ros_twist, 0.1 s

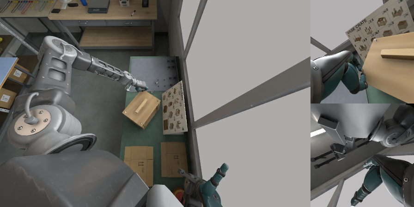R 255 -162 706, 67 20 72, -68 -23 70, 96, tips 15 -12 123, 21 106 124, 4 106 125, -13 107 122. L 426 423 208, -2 2 -100, -83 56 3, 6, tips 18 -32 106, 18 -62 108, 6 -44 74, -10 -40 66. Base. Head 45 69. Camera 200 39 1012, 26 26 -93, 71 -71 0

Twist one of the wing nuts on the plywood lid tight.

right_twist: {linear: {x: 0.000, y: 0.000, z: 0.000}, angular: {x: 0.00, y: 0.00, z: 0.00}}
right_gripper: {position: 0.096}
right_thumb: {thumb_x: 0.000, thumb_y: 0.000, thumb_z: 0.000}
right_index: {index_x: 0.000, index_y: 0.000, index_z: 0.000}
right_middle: {middle_x: 0.000, middle_y: 0.000, middle_z: 0.000}
right_ring: {ring_x: 0.000, ring_y: 0.000, ring_z: 0.000}
left_twist: {linear: {x: -0.001, y: -0.005, z: 0.000}, angular: {x: 0.00, y: -0.04, z: -2.27}}
left_gripper: {position: 0.005}
left_thumb: {thumb_x: 0.000, thumb_y: 0.000, thumb_z: 0.000}
left_index: {index_x: 0.000, index_y: 0.000, index_z: 0.000}
left_middle: {middle_x: 0.000, middle_y: 0.000, middle_z: 0.000}
left_ring: {ring_x: 0.000, ring_y: 0.000, ring_z: 0.000}
cmd_vel: {linear: {x: -0.002, y: -0.002}, angular: {z: 0.00}}
head: {pan: 0.00, tilt: 0.00}
